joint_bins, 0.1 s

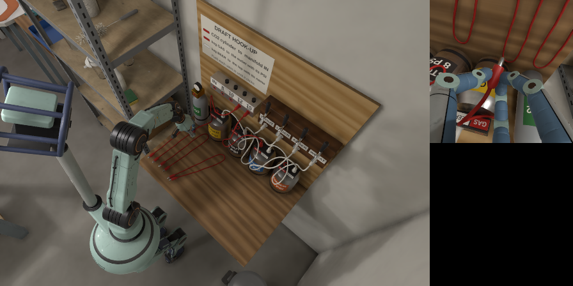R joints -21 17 104 -30 40 -27, 498 119 182, 30 -17 -94, 38 92 -4, 6, tips 0 -23 145, 5 2 147, -5 2 147. Torso joints 227. Base. Camera 4 -505 1444, 36 33 -87, 68 -74 0

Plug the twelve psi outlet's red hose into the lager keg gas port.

121 130 123 102 134 158 67 128 128 128 128 128 128 128 128 128 128 128 128 128
